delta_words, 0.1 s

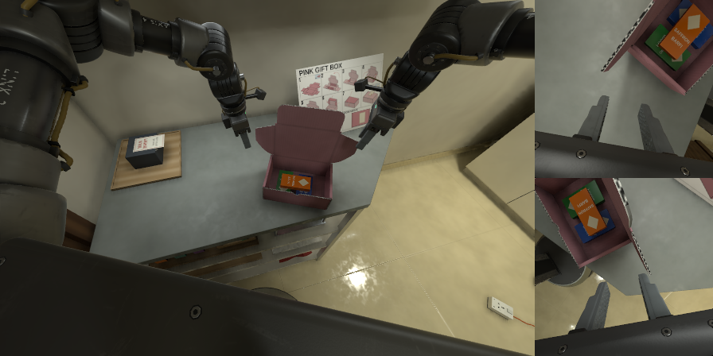R 280 411 433, -15 99 4, 42 2 91, 40. L -72 466 492, 15 99 5, 27 0 -96, 40. Base. Head 11 54. Camera 652, 0 81 58, 100 0 0

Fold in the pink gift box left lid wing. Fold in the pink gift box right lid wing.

R right 4 up 8 away 24 tipaway 1 ccw 9 tipright 1 L up 8 away 34 cw 19 tipleft 1 B500500500 E499500
